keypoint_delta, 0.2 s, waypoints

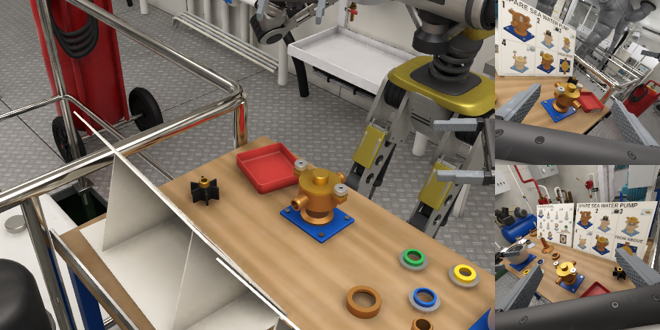R 82 438 1118, -18 29 -94, -98 1 20, 110. L 339 570 820, -98 11 19, 16 -26 95, 106. Base. Camera 777, 0 59 81, 100 1 0

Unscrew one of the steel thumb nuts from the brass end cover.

R500500500 L488489502503536497504508500 B500500500
